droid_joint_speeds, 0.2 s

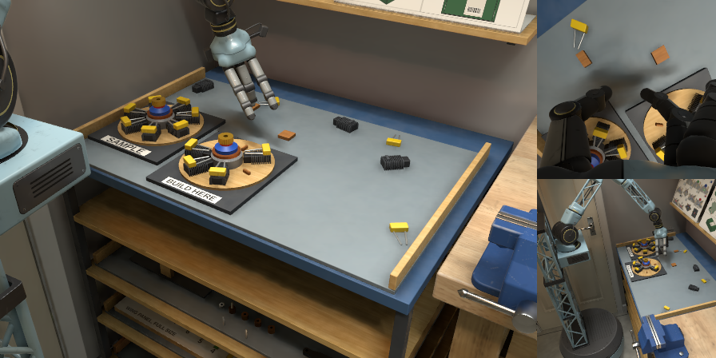R joints -21 45 -33 107 37 24 97, 757 -83 114, 21 -15 -97, -65 -76 -2, 48, tips 0 -37 176, 30 125 157, 0 35 178, -30 125 157. Torso joints 658. Camera -413 -760 718, 75 39 -54, 46 -89 0

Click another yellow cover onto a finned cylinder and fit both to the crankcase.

[-0.15, 0.45, -0.22, -0.58, 0.01, 0.11, 0.41, 0.68, 0.000, 0.000, 0.000, 0.000, 0.000, 0.000, 0.000, 0.000, 0.000, 0.000, 0.000, 0.000, 0.000]
